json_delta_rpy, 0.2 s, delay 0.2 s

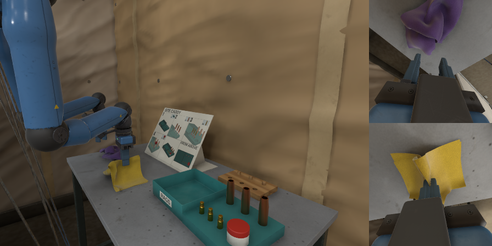R 380 -93 74, 1 0 -100, -26 -97 -1, 4. L 443 259 102, 0 0 -100, -89 -45 0, 44. Base. Camera -63 -849 399, 72 67 -18, 68 -73 0

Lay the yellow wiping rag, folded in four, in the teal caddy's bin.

{"right": {"position": {"x": 4.3, "y": -10.9, "z": 35.2}, "rotation": {"roll": 0.4, "pitch": -3.8, "yaw": 2.5}, "grip": 0.00}}
